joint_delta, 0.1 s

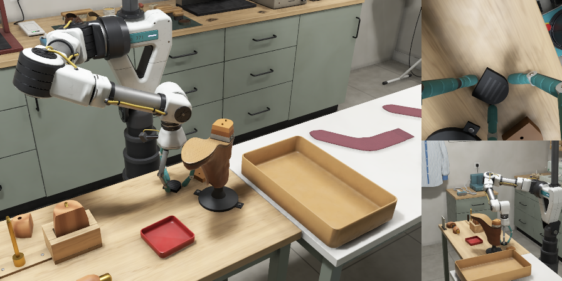R joints 106 31 -117 117 -89 67 139, 386 -49 13, 0 0 -100, -57 82 0, 52, tips 0 -30 198, 28 17 199, -28 17 199. Torso joints 315. Camera 1449 -531 862, -74 43 -51, 49 87 1

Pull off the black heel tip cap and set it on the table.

R523506517508528519495516t500491501i506503500m493503500
